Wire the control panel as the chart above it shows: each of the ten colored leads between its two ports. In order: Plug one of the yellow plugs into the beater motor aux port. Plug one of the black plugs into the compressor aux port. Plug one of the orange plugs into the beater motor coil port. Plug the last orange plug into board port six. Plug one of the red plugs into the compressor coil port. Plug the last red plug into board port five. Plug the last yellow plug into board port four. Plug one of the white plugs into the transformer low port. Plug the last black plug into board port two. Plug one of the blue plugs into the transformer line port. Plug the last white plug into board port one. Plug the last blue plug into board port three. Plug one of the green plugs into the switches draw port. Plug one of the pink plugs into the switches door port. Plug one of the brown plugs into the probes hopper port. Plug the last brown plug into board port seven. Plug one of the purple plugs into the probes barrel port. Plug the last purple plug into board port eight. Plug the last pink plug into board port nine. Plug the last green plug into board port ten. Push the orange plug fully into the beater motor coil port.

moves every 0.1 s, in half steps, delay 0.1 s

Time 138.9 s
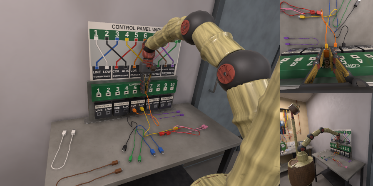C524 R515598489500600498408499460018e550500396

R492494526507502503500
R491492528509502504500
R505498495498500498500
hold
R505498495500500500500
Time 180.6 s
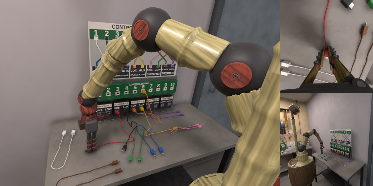C524 R450647406500600500553500415014e511503362

hold
hold
R502498498
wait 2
R502488500
R503478504500498500500
R508468521505488503500
R515466536509476506500
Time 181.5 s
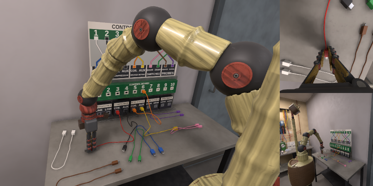C524 R450645407500600501554500416014e512501362

R518472545517462513500
R518482545520452519500
R516490544520448523500
R514490542518448523500
R515494538514452522500
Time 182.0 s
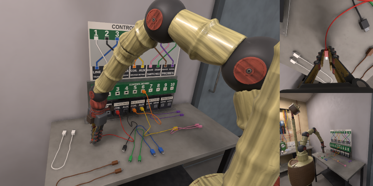C524 R453641417485598511578518440014e520496363

R515494536512454522500
R515496538510456523500
R515498538508454523500
R513502536506454523500
R507504529504462522500
